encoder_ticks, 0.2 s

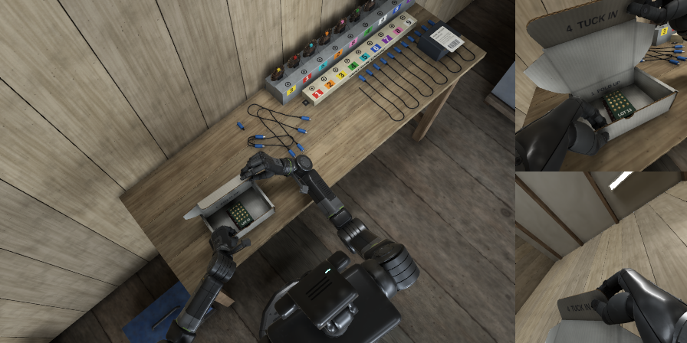R joints 28 8 -5 78 132 -64 -79, 522 -60 226, 21 98 -3, 18 -1 98, 0, tips 23 44 123, 25 58 127, 5 48 123, -10 41 57, -21 41 52. L joints 41 42 -59 125 27 -71 77, 420 73 53, 1 -37 -93, -100 1 -1, 0, tips 16 -40 123, 23 -53 125, 7 -53 125, -10 -40 58, -21 -40 54. Torso joints 285. Base. Camera 14 99 1484, 36 -15 -92, -56 -83 -9
2362,2138,1994,2940,3549,1319,1144,0,23,44,123,25,58,127,5,48,123,-10,41,57,-21,41,52,2514,2524,1376,3467,2351,1240,2920,0,16,-40,123,23,-53,125,7,-53,125,-10,-40,58,-21,-40,54,285,0,0,2048

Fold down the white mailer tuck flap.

2442,2102,2027,2753,3566,1072,869,0,16,75,105,16,25,110,5,39,118,-11,42,56,-21,42,51,2507,2526,1377,3467,2352,1245,2926,0,17,-56,117,22,-45,121,6,-44,120,-10,-41,57,-21,-41,53,285,0,0,2048
